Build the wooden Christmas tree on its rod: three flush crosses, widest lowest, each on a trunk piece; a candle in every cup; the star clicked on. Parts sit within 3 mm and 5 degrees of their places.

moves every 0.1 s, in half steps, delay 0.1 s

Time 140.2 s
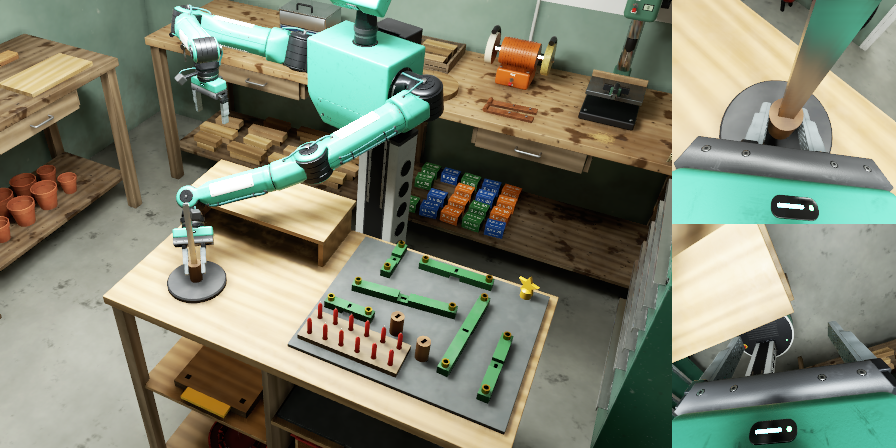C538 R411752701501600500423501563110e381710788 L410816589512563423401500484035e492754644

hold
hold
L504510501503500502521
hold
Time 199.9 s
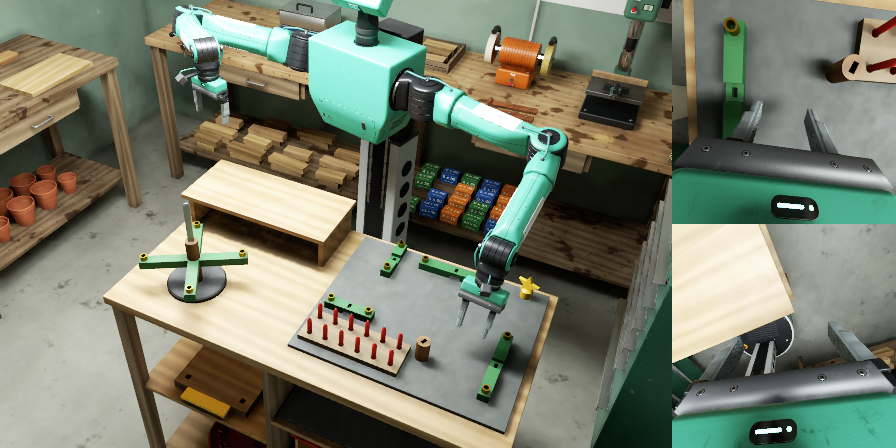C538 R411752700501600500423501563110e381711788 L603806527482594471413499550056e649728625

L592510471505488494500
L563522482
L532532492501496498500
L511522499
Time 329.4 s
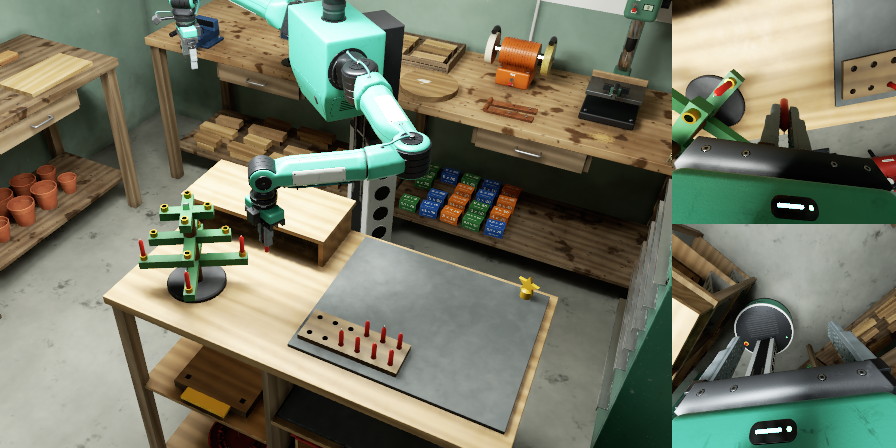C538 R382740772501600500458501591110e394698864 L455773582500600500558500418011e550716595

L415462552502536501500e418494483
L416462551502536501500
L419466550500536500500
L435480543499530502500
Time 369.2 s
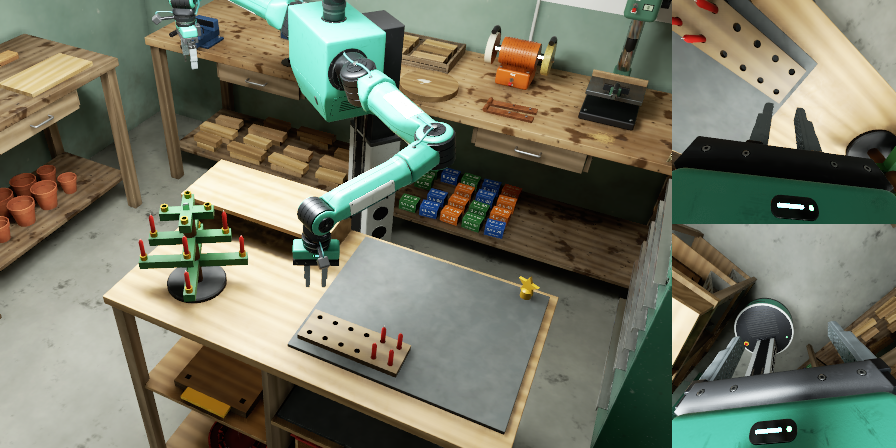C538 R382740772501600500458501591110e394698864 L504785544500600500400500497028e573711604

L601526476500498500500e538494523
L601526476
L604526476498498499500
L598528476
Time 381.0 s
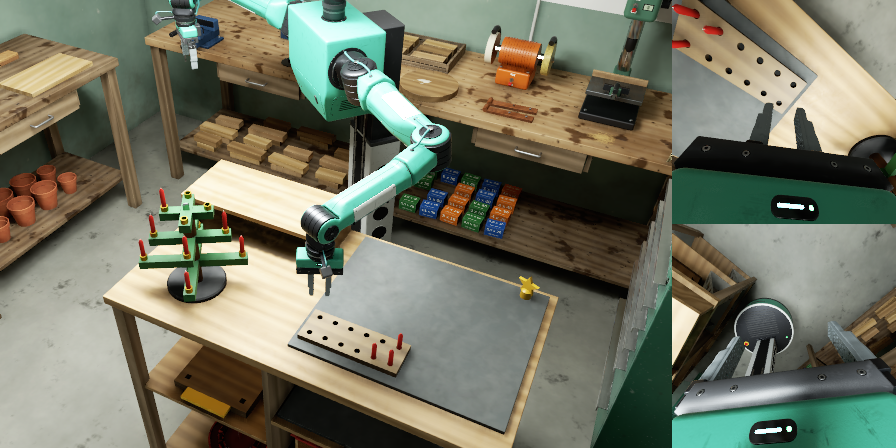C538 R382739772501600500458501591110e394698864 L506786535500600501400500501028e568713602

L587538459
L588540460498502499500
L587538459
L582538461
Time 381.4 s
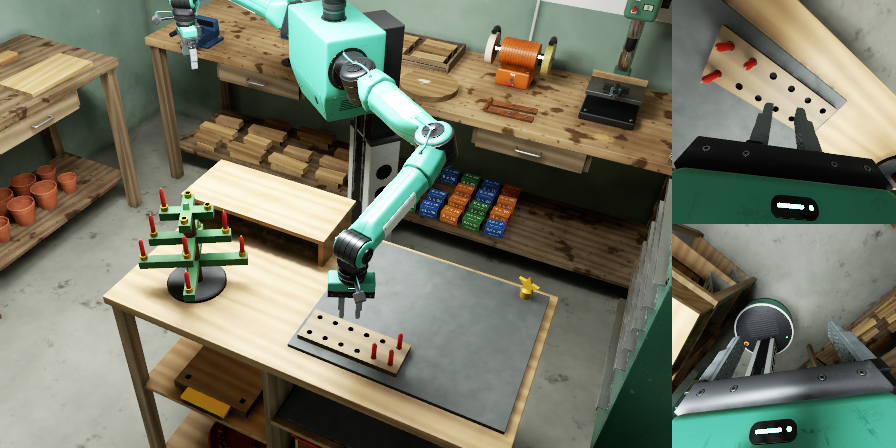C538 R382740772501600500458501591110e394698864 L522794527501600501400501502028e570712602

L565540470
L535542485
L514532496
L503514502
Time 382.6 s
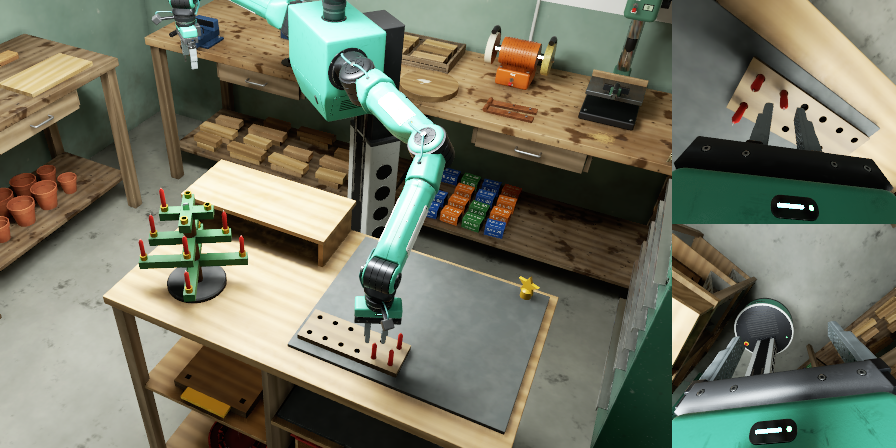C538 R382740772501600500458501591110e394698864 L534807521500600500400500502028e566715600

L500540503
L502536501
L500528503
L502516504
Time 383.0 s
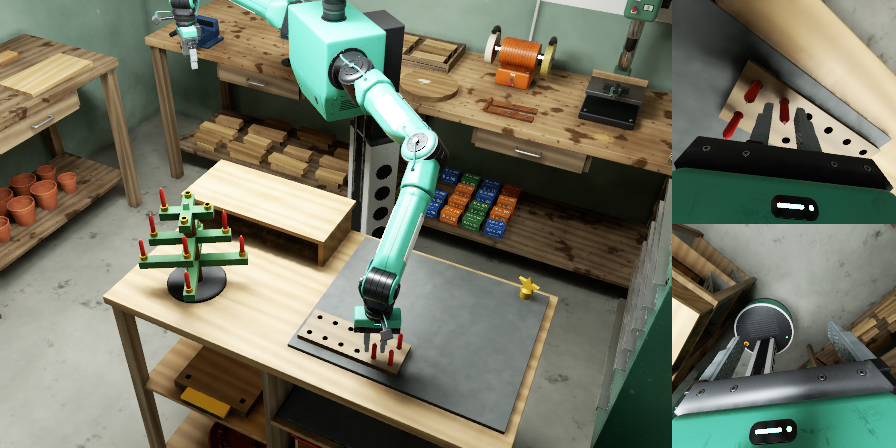C538 R382740772501600500458501591110e394698864 L533815521500600500400500502028e562718599

L502504504
hold
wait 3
L502496501500500500472
hold
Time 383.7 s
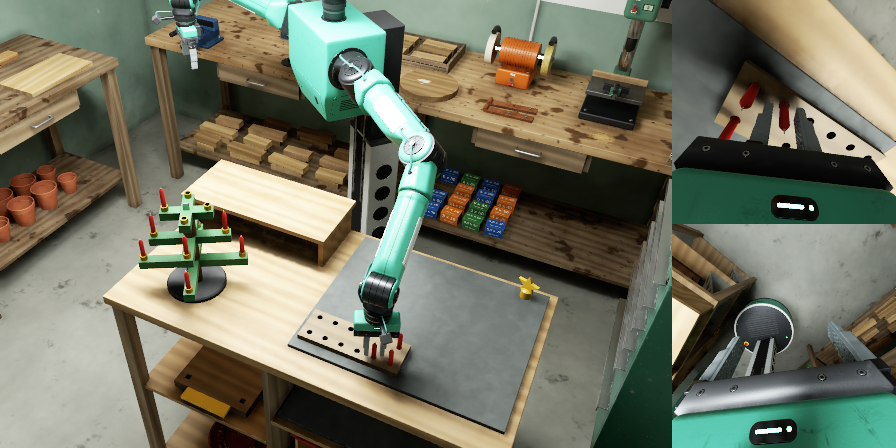C538 R382740772501600500458501591110e394698864 L534817521500600500400500503028e561718599

hold
L500498503
L500494503
L500472503
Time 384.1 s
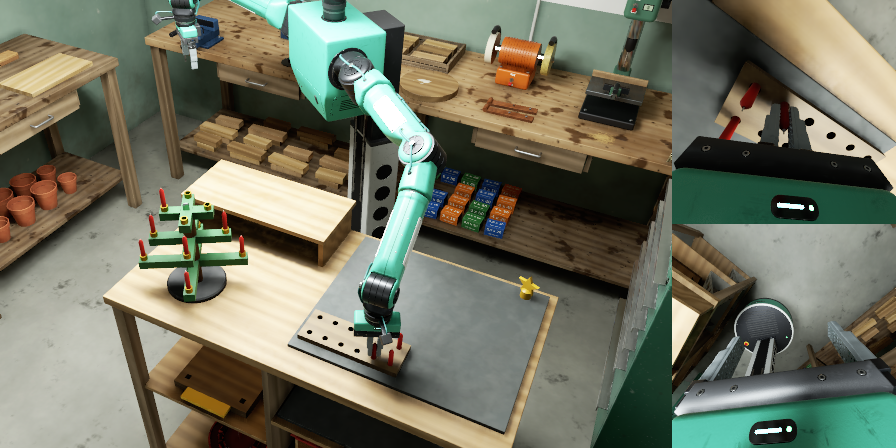C538 R382740772501600500458501591110e394698864 L534817521500600500400500503011e561718599

L500444503
L497426507
L489420514e531484512
L468422523e530490514
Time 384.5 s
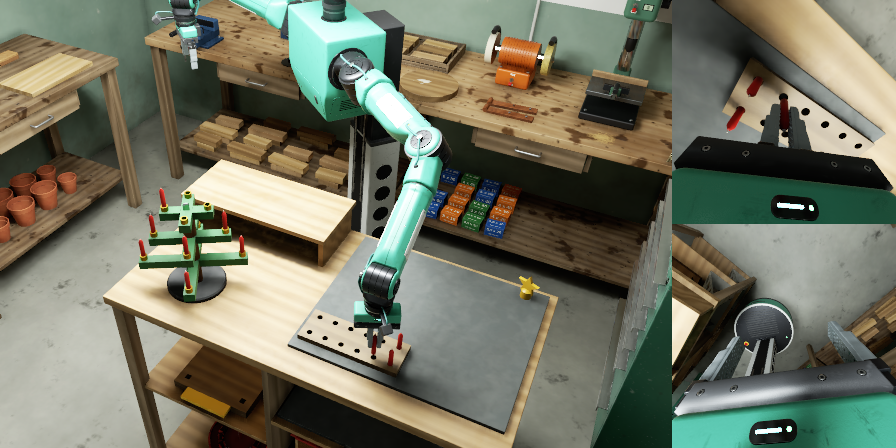C538 R382740772501600500458501591110e394698864 L533805522500600500400500502011e568714602

L448430536e524494512
L431442547e518494507
L422452556e509498505
L420456559
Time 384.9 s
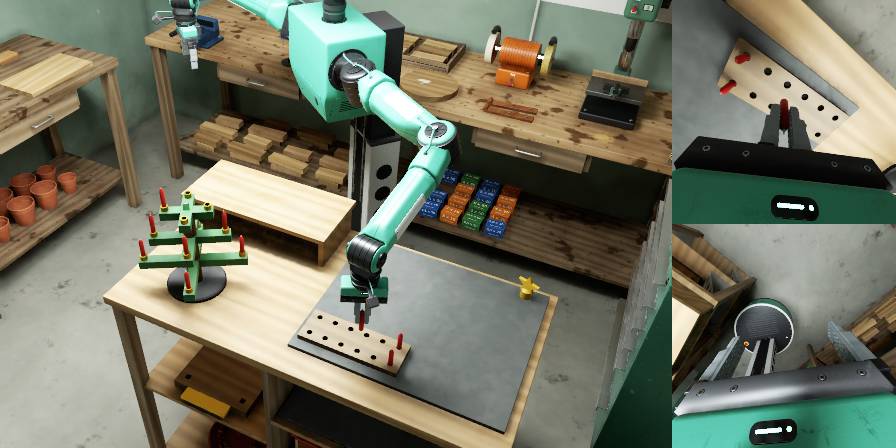C538 R382739772501600500458501591110e394698864 L521791530500600500400500502011e573712604

L420456559
L420456559
L420456559
L420456559
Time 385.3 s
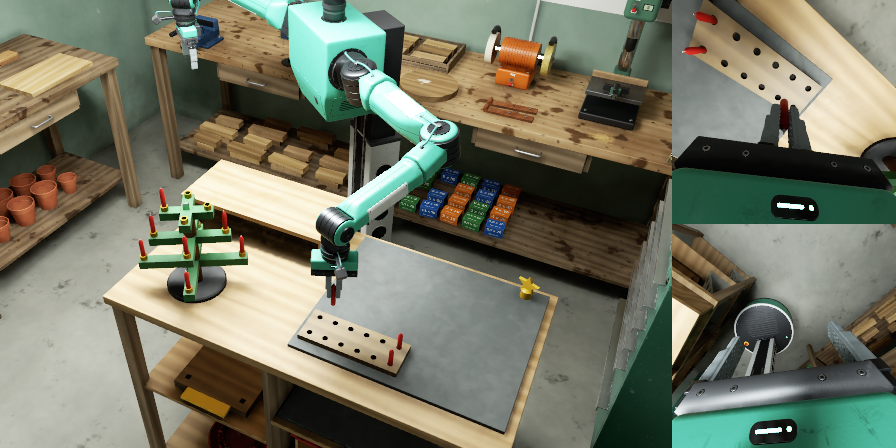C538 R382740772501600500458501591110e394698864 L503782542501600500400501502011e571712603

L420456559
L420454559502500501500
L421454557
L420456559
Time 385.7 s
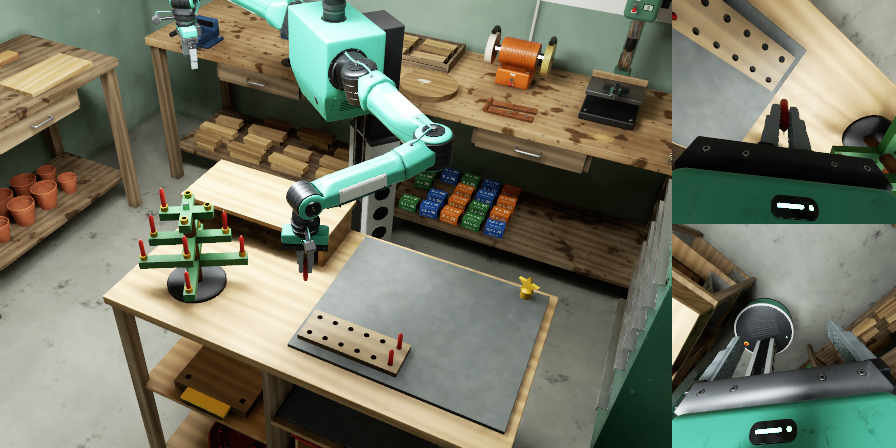C538 R382740772501600500458501591110e394698864 L485773554500600500400500502011e565714600

L420456559
L421456557
L421456557
L420456559e432500479
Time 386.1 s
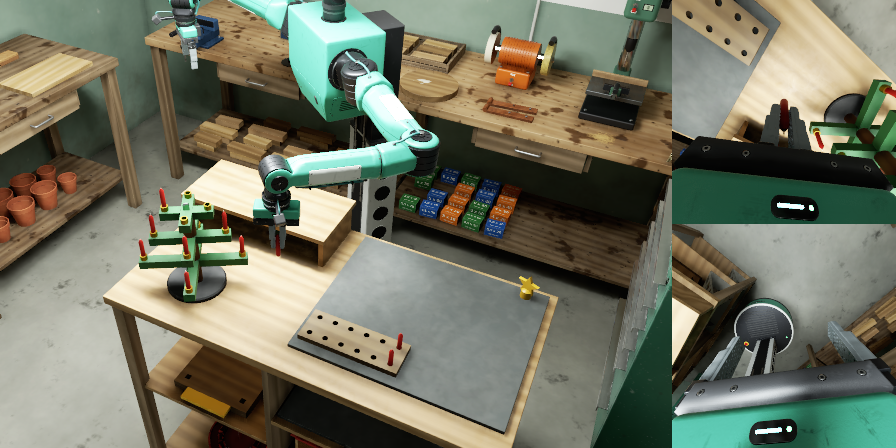C538 R382740772501600500458501591110e394698864 L465762568500600500400500502011e553716596

L420454559e427496480
L421454557
L421456557
L421456557
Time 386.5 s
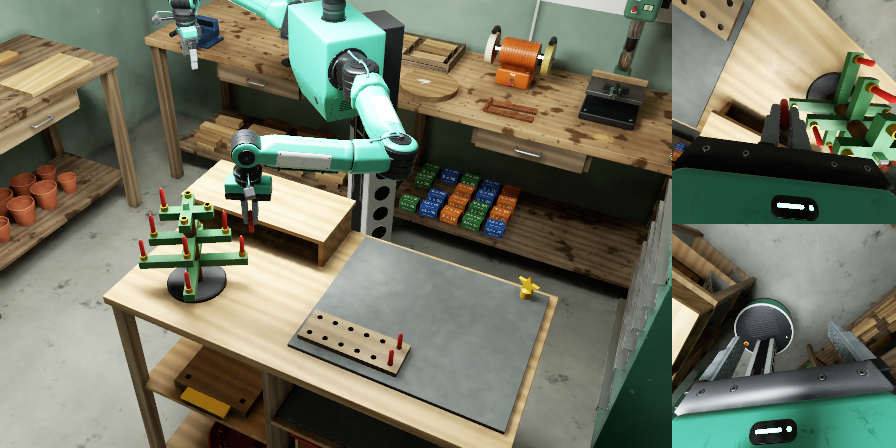C538 R382740772501600500458501591110e394698864 L449754578500600500400500502011e538715593

L420456559
L420456559
L421456557
L421454557e407482507
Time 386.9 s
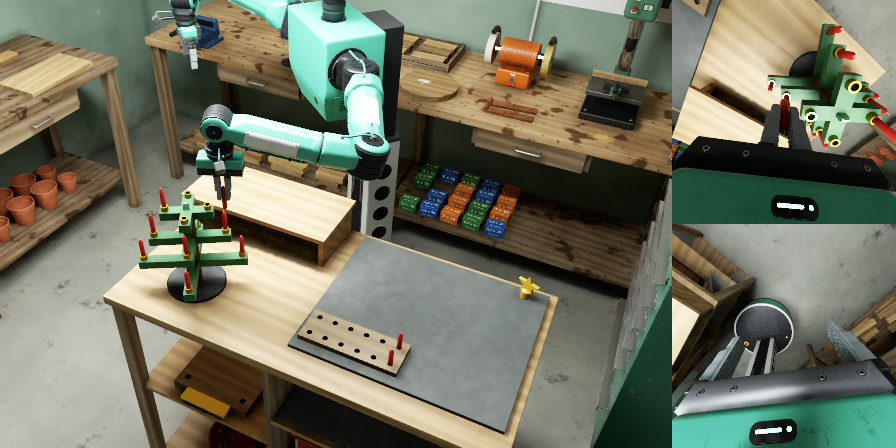C538 R382740772501600500458501591110e394698864 L431745590500600500400500502011e519714592

L421456557e403478512
L421458557e409466517
L426470554e420462520
L448500540
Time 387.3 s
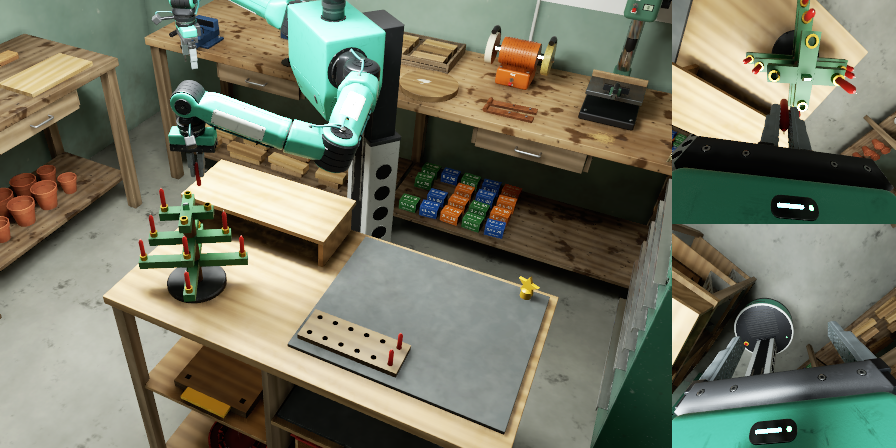C538 R382740772501600500458501591110e394699864 L414736602500600500400500502011e501707596

L470536525
L490552510
L499546502
L503526500
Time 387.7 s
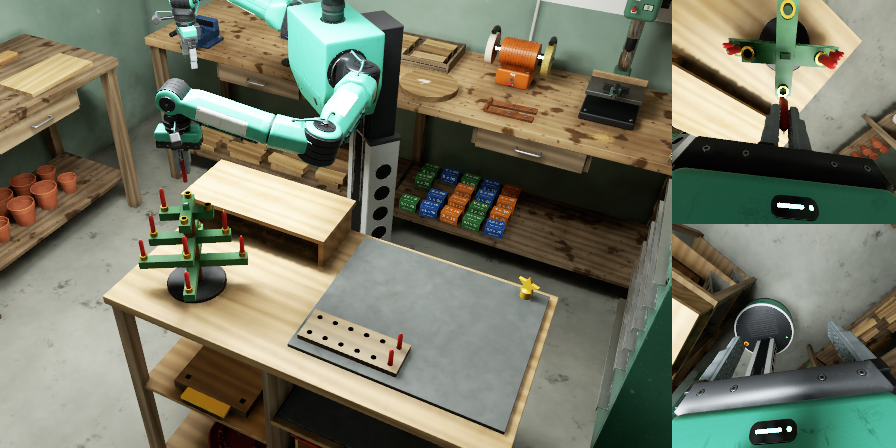C538 R382740772501600500458501591110e394699864 L407745607500600500400500502011e498710596

hold
hold
hold
L504506501
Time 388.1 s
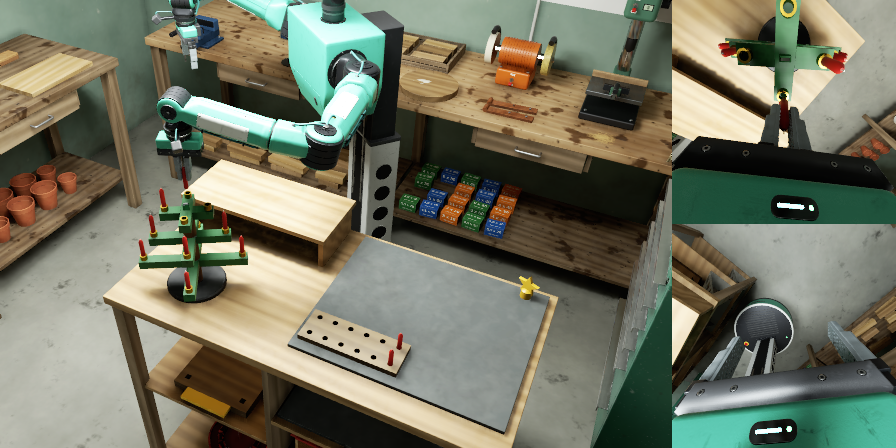C538 R382740772501600500458501591110e394699864 L407746607500600500400500502011e498710596

L506514499
L504518498
L503520500
L503522500
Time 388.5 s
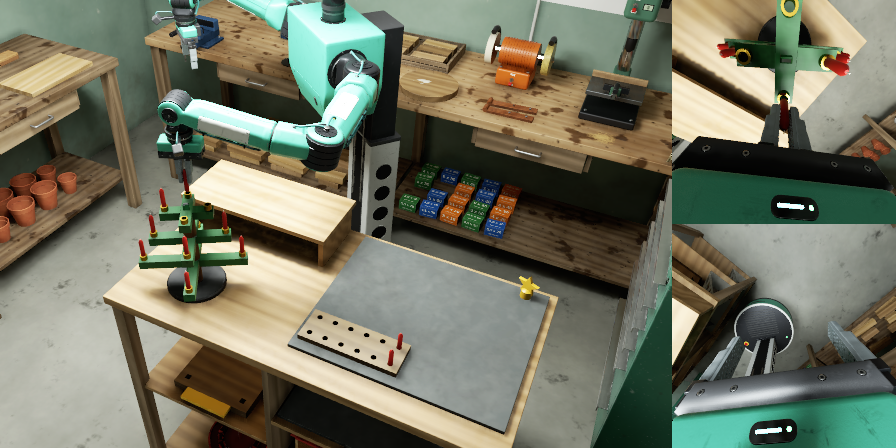C538 R382740772501600500458501591110e394699864 L407749607500600500400500502011e499712596

L503520500
L502510501
L503502502
hold
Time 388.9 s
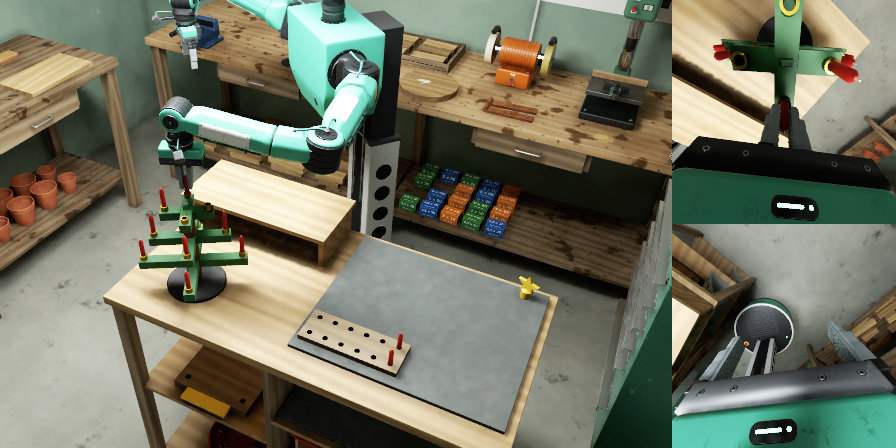C538 R382740772501600500458501591110e394699864 L408753607500600500400500502011e499713596

hold
L502498501501500498517
hold
L502498501500500500500
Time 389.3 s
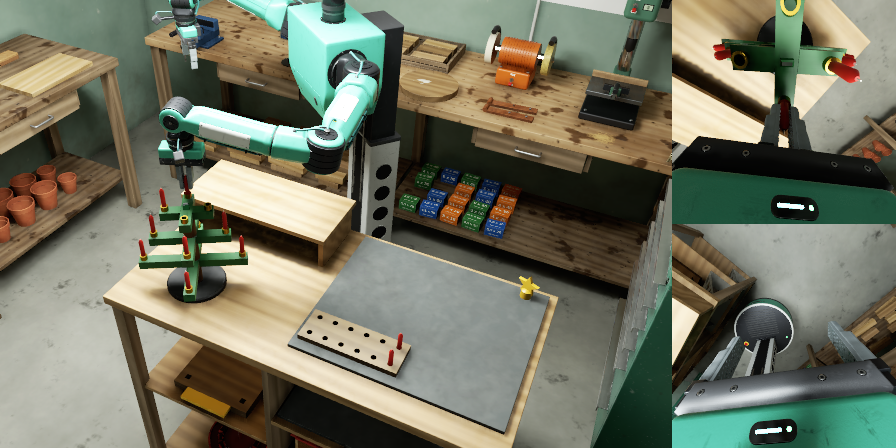C538 R382740772501600500458501591110e394699864 L408753607501600500400501502028e499713596

hold
L502494501
L502472501
L503446500
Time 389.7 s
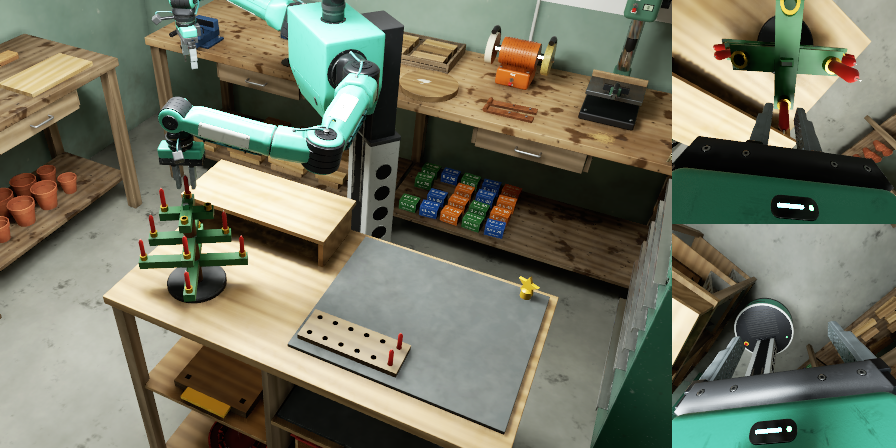C538 R382740772501600500458501591110e394699864 L408752607500600500400500502028e498713596

L506430499
L515432497
L545466479
L578506460500498500500
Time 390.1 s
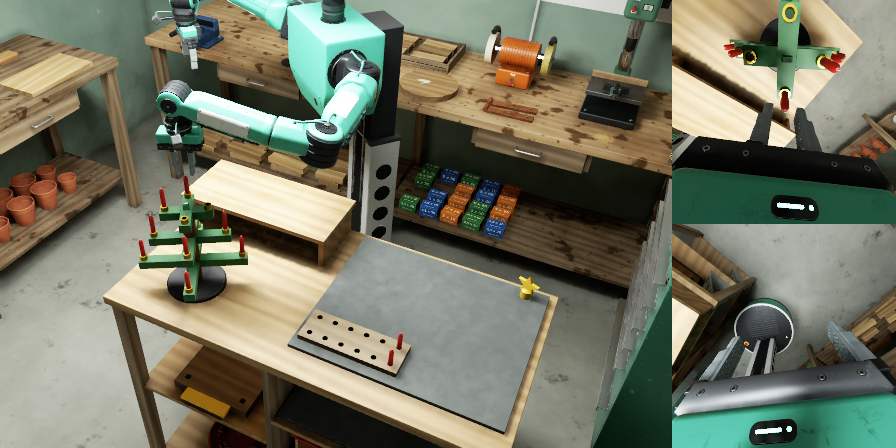C538 R382740772501600499458501591110e394699864 L412739605500600500400500502028e501709595

L594528450500496500500
L597532449e595512487
L596534451500498500500
L594534453500496500500
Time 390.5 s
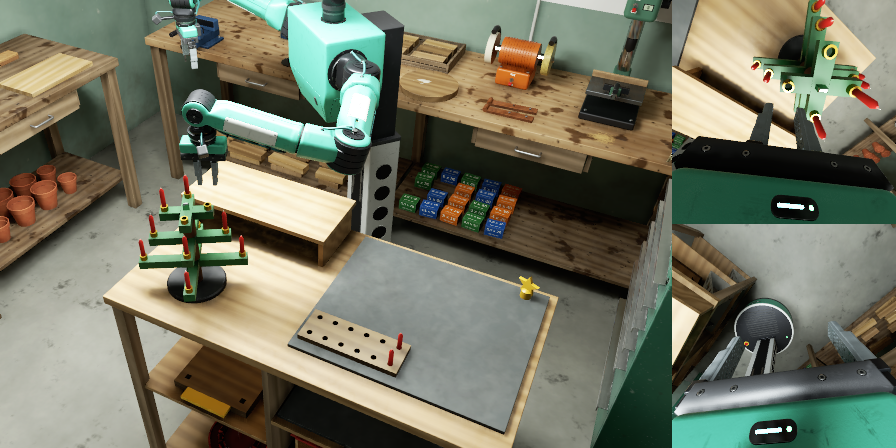C538 R382739772501600500458501591110e394698864 L432746593500600500400500500028e523712592

L594534453
L593532451500498500500
L593532451500498500500
L596532451500496500500
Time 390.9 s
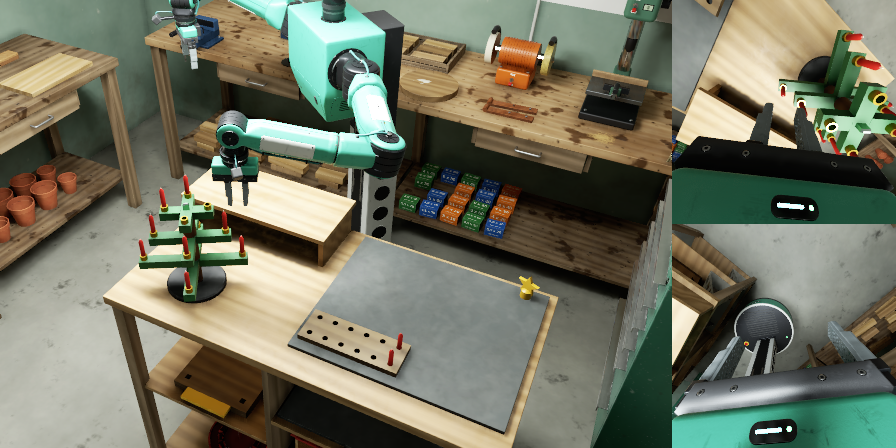C538 R382740772501600500458501591110e394698864 L450753584500600500400500498028e544714594

L594530453
L594530453500498500500
L594532453
L593532451498496499500
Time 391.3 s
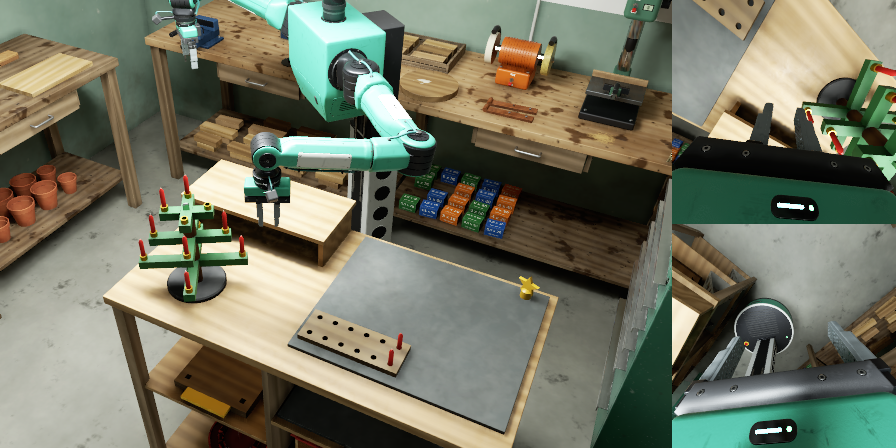C538 R382740772501600500458501591110e394698864 L470760573500600500400500496028e562714599

L593532451
L594532453500498500500
L594532453500498500500
L594532453500496500500e545498523
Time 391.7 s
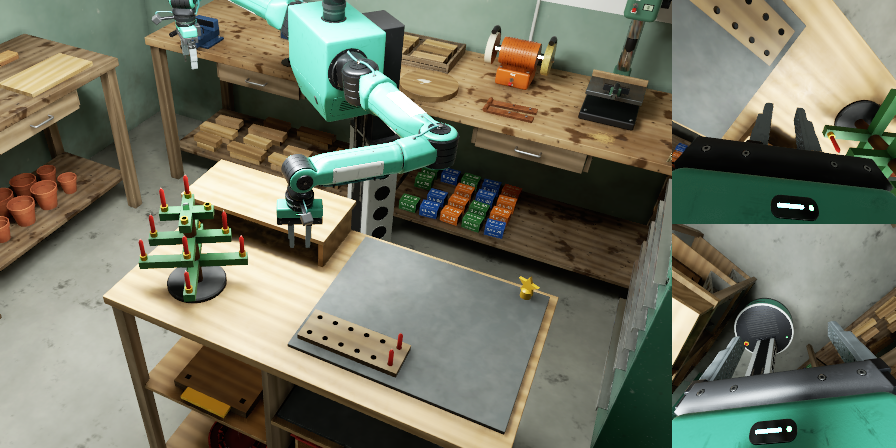C538 R382740772501600500458501591110e394698864 L493769560500600500400500494028e575712605

L592532453e540500524
L593530451497498500500e534496522
L594532453498496499500e531498519
L594532453
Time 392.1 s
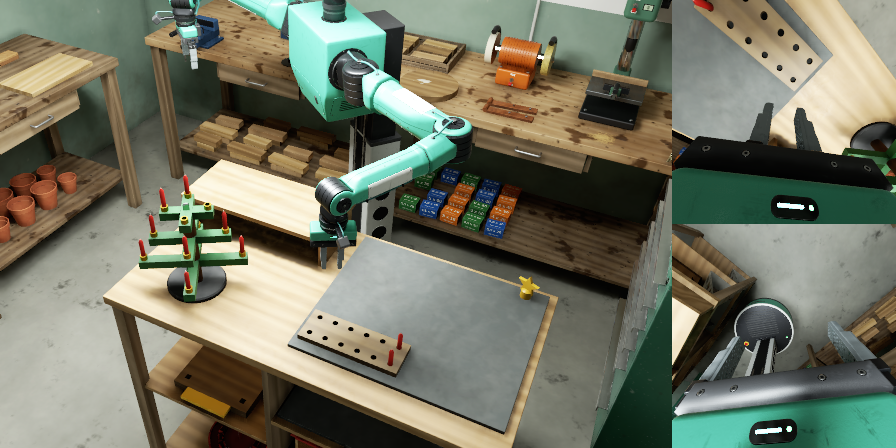C538 R382740772501600500458501591110e394698864 L511775551500600500400500492028e583712610

L593530451
L594532453497498500500
L594530453497496500500
L593532454
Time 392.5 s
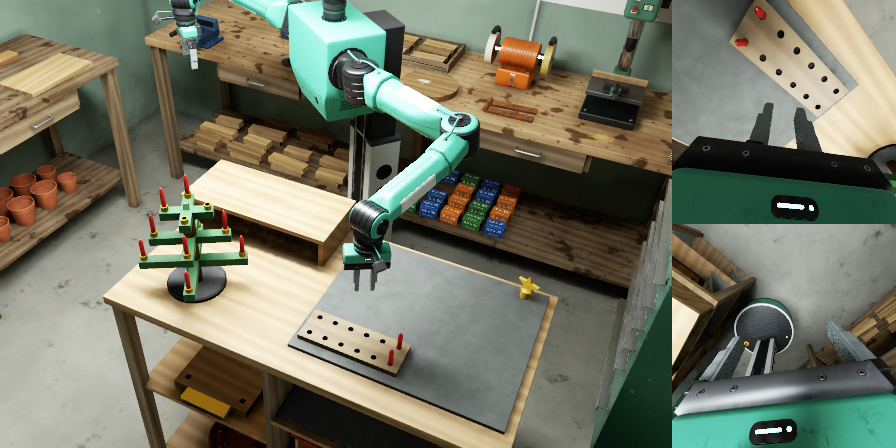C538 R382740772501600500458501591110e394698864 L532783540500600500400500490028e587711613

L586538456498496499500
L574546462e491508493
L547554476e486512489
L523560490e484512488
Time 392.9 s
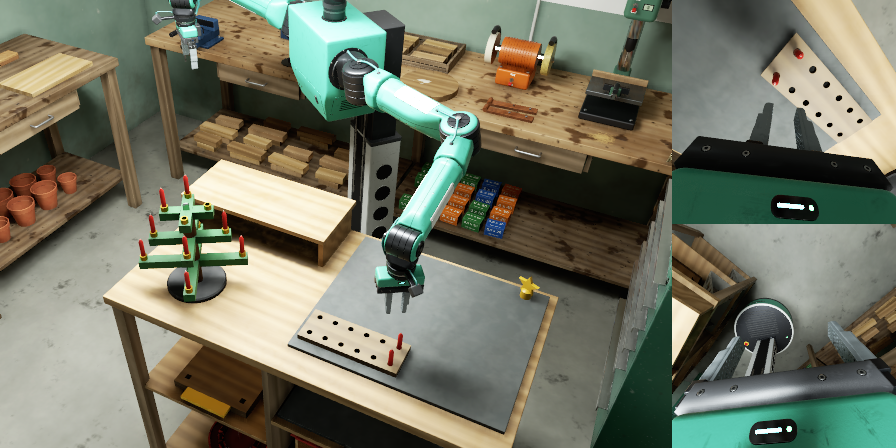C538 R382740772501600500458501591110e394698864 L549793531500600500401500488028e585712612

L510556498
L502546501
L500526503
hold
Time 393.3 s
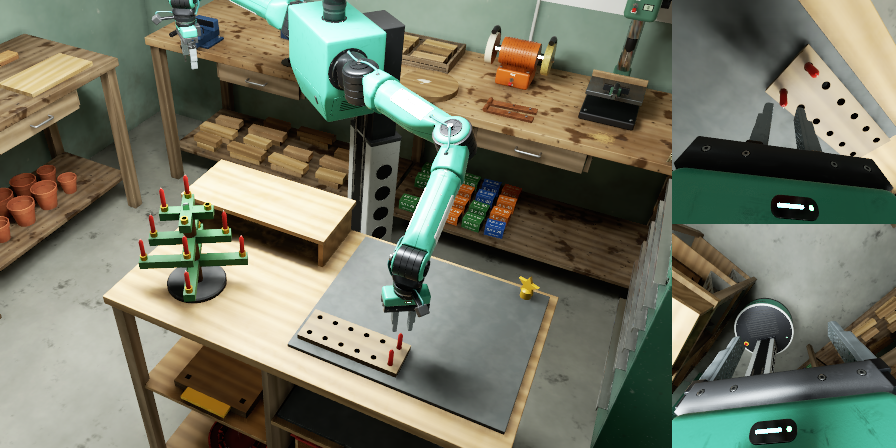C538 R382740772501600500458501591110e394698864 L550805530500600500401500488028e582713609

hold
hold
hold
hold
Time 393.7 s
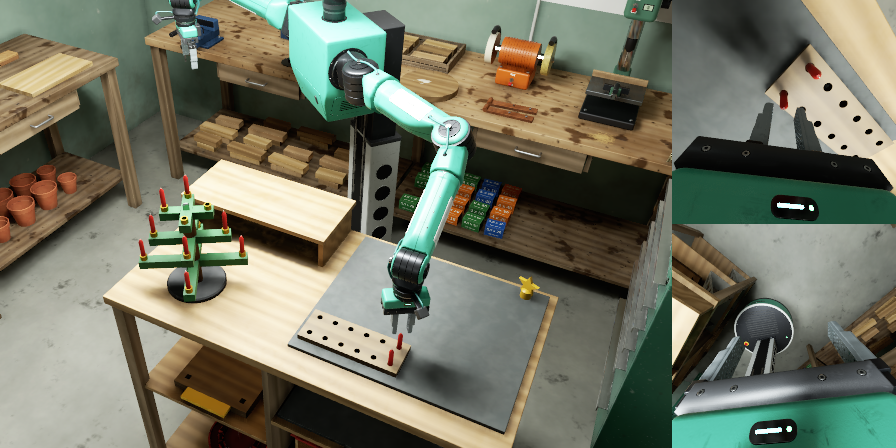C538 R382740772501600500458501591110e394698864 L550805530500600500401500488028e582713609

hold
L499498504
hold
L500496503
hold
L502500501
L502516501
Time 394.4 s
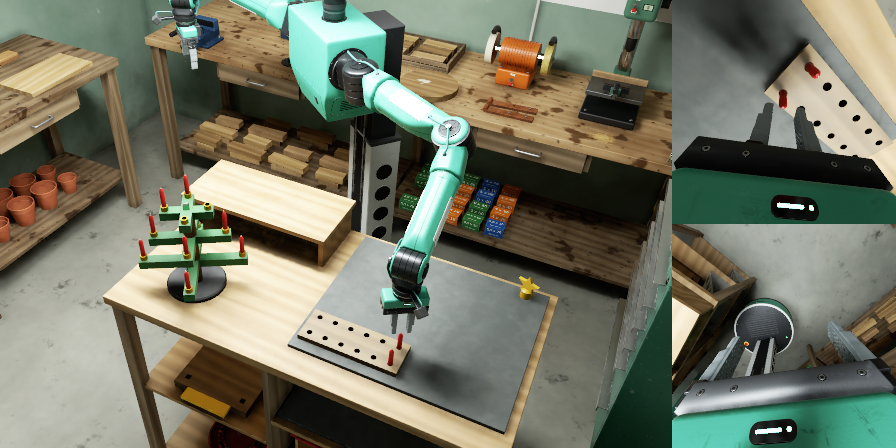C538 R382740772501600500458501591110e394698864 L550805530500600500401500488028e582713609

L500532503
L502540504
L503538502
L500532503
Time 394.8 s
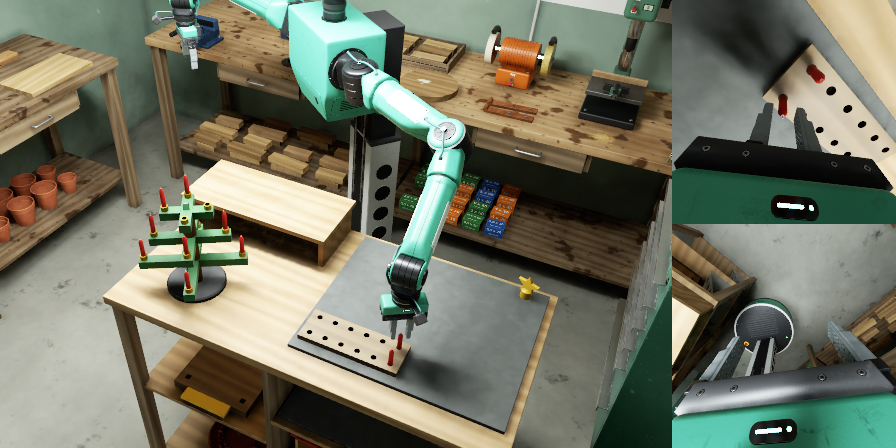C538 R382740772501600500458501591110e394698864 L550812530500600500401500488028e578714607

L502524504
L503510502
L502500501
hold
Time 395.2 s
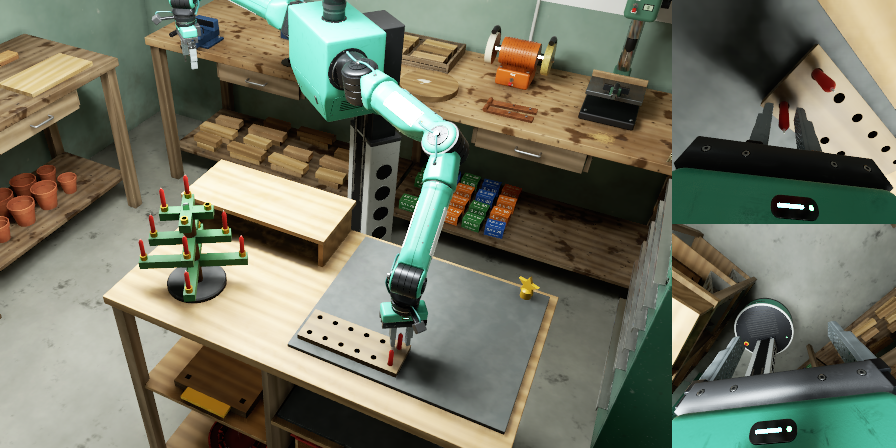C538 R382740772501600500458501591110e394698864 L550817530500600500401500488028e576714606

hold
L500496503500500500472
hold
hold
hold
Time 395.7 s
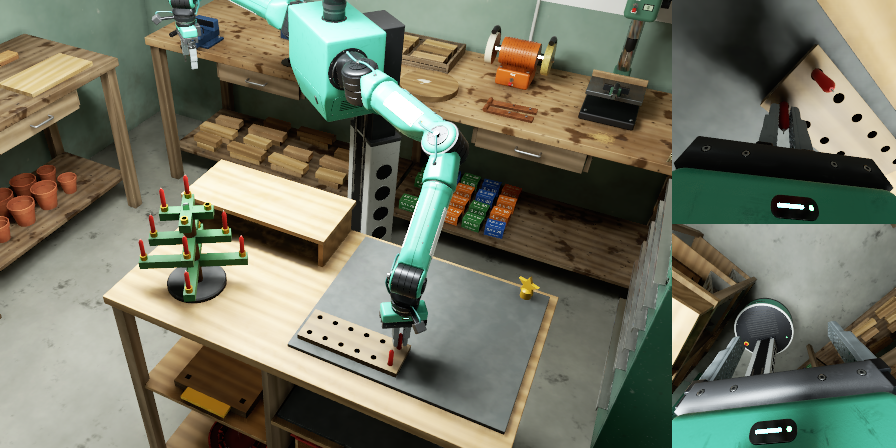C538 R382740772501600500458501591110e394698864 L550817530500600500401500488011e576714606

L500484503
L500458503
L498434503
L492420507e531496519
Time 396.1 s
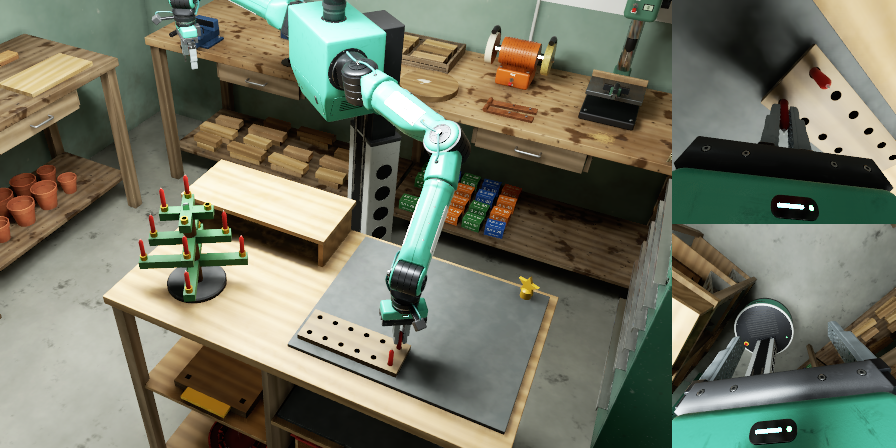C538 R382740772501600500458501591110e394698864 L550811530500600500401500488011e580713608

L472420513e525498517
L447428522e512496510
L426442528502500501500e500496500
L411454534e491502493
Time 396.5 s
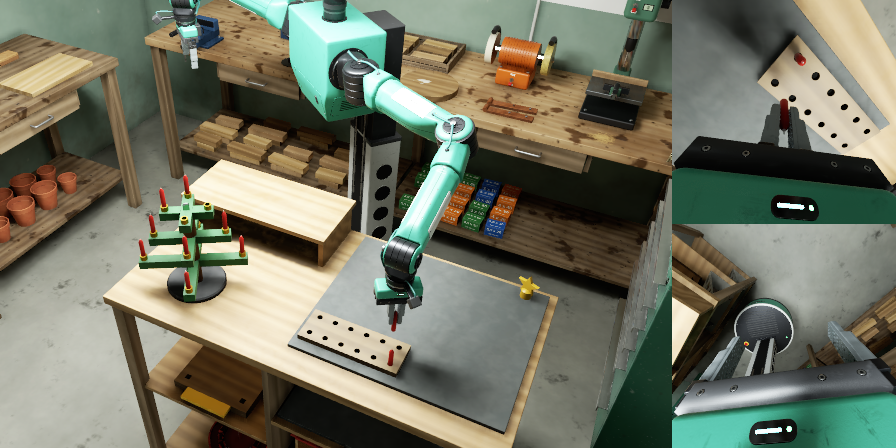C538 R382740772501600500459501591110e394698864 L540794534500600500401500488011e584712611

L404458536
L404458536
L406458537
L403460538
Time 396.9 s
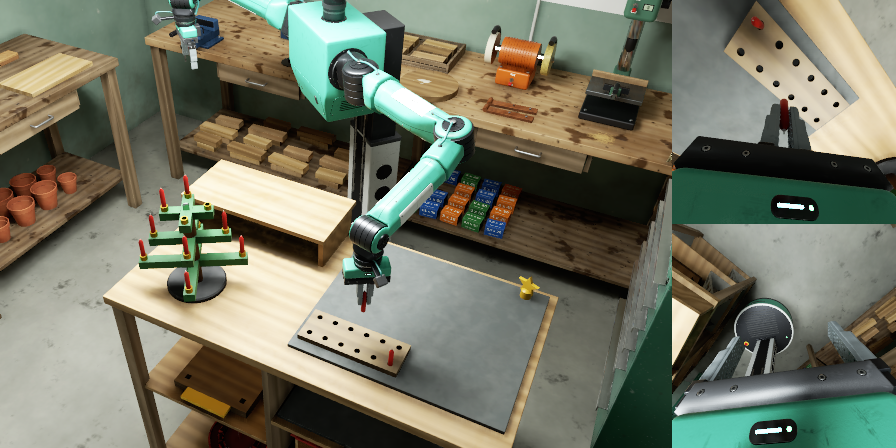C538 R382740772501600500458501591110e394698864 L519785541500600500401500488011e580712608

L403460538
L403460538
L404458536
L404458536
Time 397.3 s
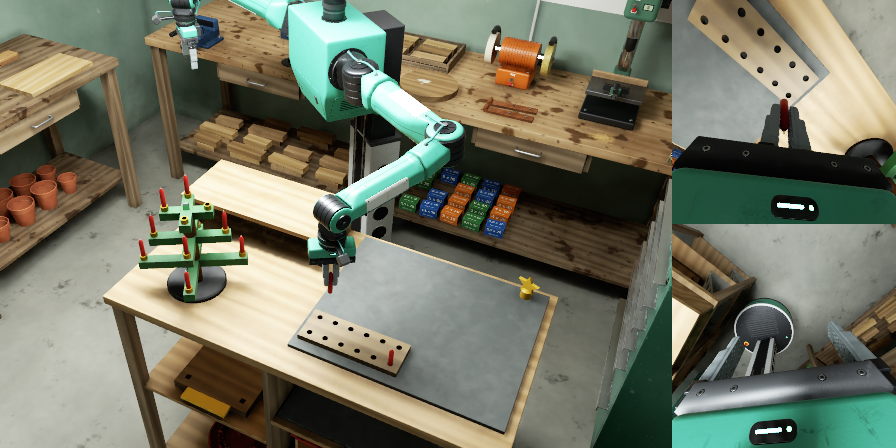C538 R382740772501600500458501591110e394698864 L500778547500600500401500488011e572713603

L406458537
L406460537
L404458536
L404458536
